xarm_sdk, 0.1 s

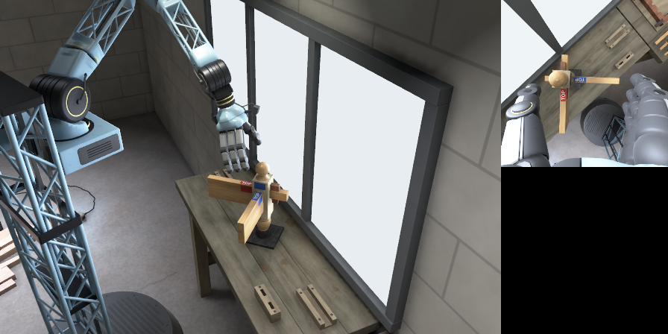R 483 -371 419, 14 -34 -93, -92 -39 1, 152, tips 0 -93 176, 30 90 178, 0 90 178, -30 90 178. Camera -469 -1340 1221, 60 60 -54, 70 -72 -2
arm.set_servo_cartesian([482.6, -370.8, 419.2, 179.6, -21.8, -67.1])
arm.set_gripper_position(850)
arm.move_thumb(0.0, -92.5, 175.9)
arm.move_index(30.3, 90.3, 178.2)
arm.move_middle(0.0, 90.5, 178.0)
arm.move_ring(-30.3, 90.3, 178.0)

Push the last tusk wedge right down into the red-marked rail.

finish()
